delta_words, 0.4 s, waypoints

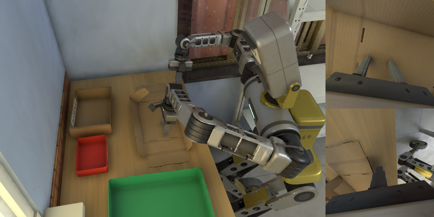R 67 889 1128, -11 95 -29, 97 17 18, 0. L -3 924 855, -21 98 -3, -18 0 98, 50. Base. Camera 940, -1 69 73, 100 1 0

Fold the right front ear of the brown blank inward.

R left 51 up 9 near 24 tipright 1 open 1 L down 9 near 1 tipaway 0 open 1 B500500500
